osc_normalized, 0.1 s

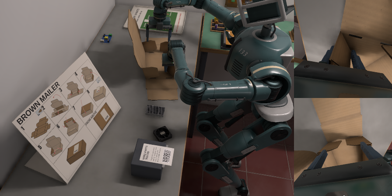R 477 -261 88, 2 6 -100, -100 -6 -2, 106. L 405 -87 18, 2 -39 -92, 100 6 -1, 51. Base. Camera 507 1119 946, 1 -73 -69, -100 -3 1

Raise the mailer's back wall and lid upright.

[-0.002, 0.004, -0.024, 0.000, -0.006, 0.000, -0.92, 0.000, 0.000, 0.000, 0.000, 0.000, 0.000, 0.06, 0.000, 0.000, 0.000]
